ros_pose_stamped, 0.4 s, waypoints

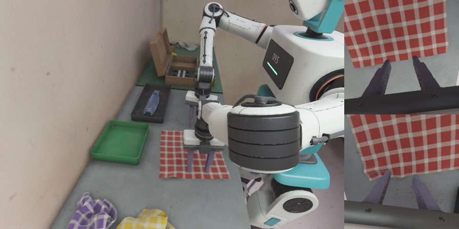R 350 -99 52, 1 0 -100, 98 -18 1, 53. L 343 151 53, 0 -1 -100, -99 -10 0, 53. Base. Camera 409 623 624, 7 -81 -58, -99 -11 4
right_pose: {position: {x: 0.3496, y: -0.0986, z: 0.0523}, orientation: {x: 0.769, y: 0.639, z: 0.004, w: 0.003}}
right_gripper: {position: 0.0530}
left_pose: {position: {x: 0.3427, y: 0.1508, z: 0.0529}, orientation: {x: 0.743, y: -0.670, z: 0.001, w: 0.002}}
left_gripper: {position: 0.0529}
base: {forward: 0.0000, left: 0.0000, turn_left: 0.000}

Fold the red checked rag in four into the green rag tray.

right_pose: {position: {x: 0.3737, y: -0.1041, z: 0.0527}, orientation: {x: 0.667, y: 0.745, z: -0.001, w: -0.001}}
left_pose: {position: {x: 0.3440, y: 0.1510, z: 0.0528}, orientation: {x: 0.743, y: -0.669, z: 0.002, w: 0.001}}
